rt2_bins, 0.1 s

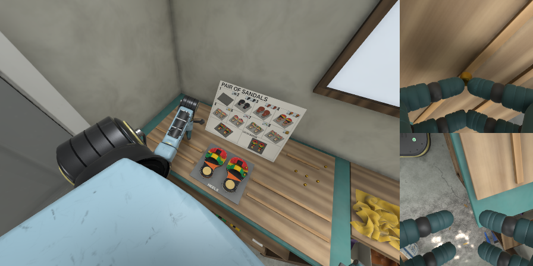R 343 -313 959, 17 1 -99, 99 -1 17, 22, tips 19 -19 109, 19 19 109, -19 19 109, -19 -18 109. L 358 456 926, -17 13 -98, -60 -80 -1, 2, tips 19 8 108, 19 -10 109, -19 -5 107, -19 5 107. Base. Head 47 53. Camera 103 54 1564, 41 44 -80, 73 -68 0

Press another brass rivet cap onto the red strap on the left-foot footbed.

0 128 128 128 128 128 128 205 128 128 128 128 128 128 128 128 128 128 128 128 133 116 128 128 128 109 255 128 128 128 128 128 128 128 128 128 128 128 128 128 128 128 128 128
